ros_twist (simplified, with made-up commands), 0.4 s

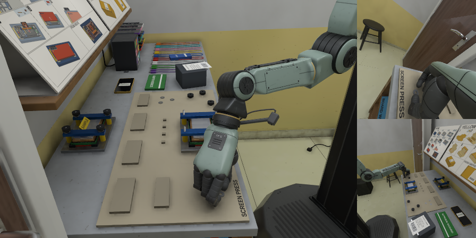R 610 166 6, 2 1 -100, 76 65 2, 11, tips 22 35 129, 24 78 130, 8 52 90, -13 48 80. Base. Camera 853 602 504, -28 -82 -50, -94 34 -3

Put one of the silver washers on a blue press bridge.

twist: {linear: {x: 0.000, y: 0.000, z: 0.000}, angular: {x: 0.00, y: 0.00, z: 0.00}}
gripper: {position: 0.003}
thumb: {thumb_x: 0.000, thumb_y: 0.010, thumb_z: 0.000}
index: {index_x: 0.002, index_y: -0.017, index_z: 0.000}
middle: {middle_x: 0.000, middle_y: 0.000, middle_z: 0.000}
ring: {ring_x: 0.000, ring_y: 0.000, ring_z: 0.000}
cmd_vel: {linear: {x: 0.000, y: 0.000}, angular: {z: 0.000}}
